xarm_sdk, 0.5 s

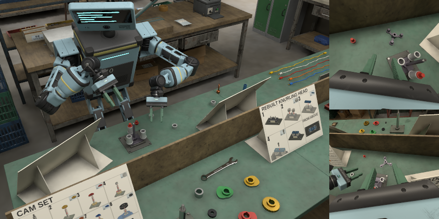R 561 -168 329, 66 25 -71, 37 -93 0, 46. L 561 42 134, 59 -37 -72, -53 -85 0, 42. Base. Camera 1640 -552 1130, -69 41 -60, 51 86 0
right.set_servo_cartesian([560.7, -167.8, 329.3, 179.7, -44.6, 21.7])
right.set_gripper_position(353)
left.set_servo_cartesian([560.6, 42.5, 134.1, -179.9, -43.9, -32.3])
left.set_gripper_position(328)
base.move(0.0, 0.0, 0.0)

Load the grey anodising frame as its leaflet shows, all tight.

right.set_servo_cartesian([560.8, -167.7, 329.3, 179.6, -44.6, 21.8])
left.set_servo_cartesian([656.5, 120.4, 99.7, -179.9, -43.8, -30.6])
base.move(-0.2, 0.0, 0.0)
